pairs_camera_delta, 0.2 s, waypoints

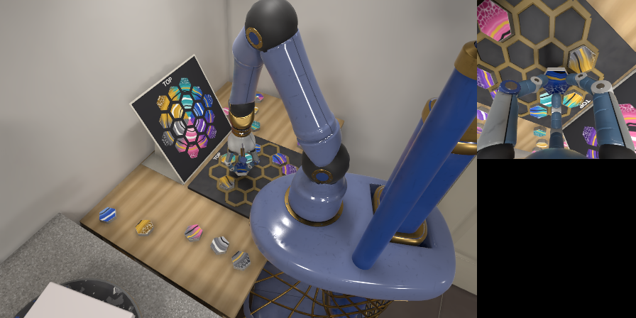R 10 19 1082, 1 69 73, -89 -32 31, 34, tips 0 -24 146, 22 13 147, -22 12 147. Base. Camera 892, -1 -67 -74

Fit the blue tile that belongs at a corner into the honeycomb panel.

position x=+45 y=-42 z=+39 rotation rx=+0.6 ry=+10.1 rz=+10.4 grip=-15 thumb thumb_x=+0 thumb_y=+10 thumb_z=-4 index index_x=-15 index_y=-9 index_z=-7 middle middle_x=+14 middle_y=-8 middle_z=-6 | base forward=+0 left=+0 turn_left=+0.0
